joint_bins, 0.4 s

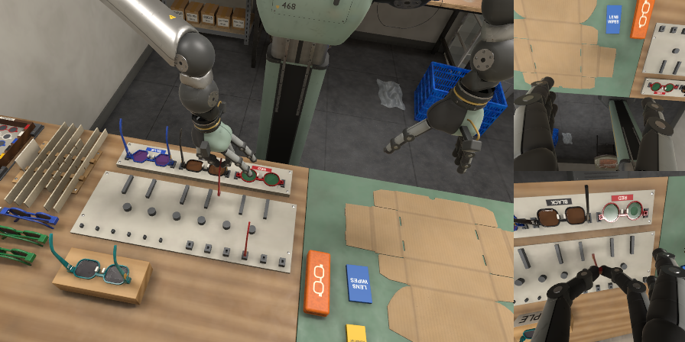R joints 99 40 -107 107 -71 11 68, 487 -161 175, -8 15 -99, 2 99 15, 0, tips 0 -8 144, 23 83 143, 0 7 146, -23 82 143. L joints 137 46 -131 113 -75 27 -121, 486 291 327, 0 0 -100, 0 -100 0, 126, tips 0 76 145, 23 -74 147, 0 -74 147, -23 -74 147. Torso joints 781. Base. Camera 991 -34 815, -61 -4 -79, -16 98 8

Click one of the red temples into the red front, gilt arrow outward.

125 133 133 184 131 109 177 0 128 128 128 128 126 129 128 128 128 128 127 128 127 128 128 128 129 127 128 255 128 128 128 128 128 128 128 128 128 128 128 128 129 128 128 128
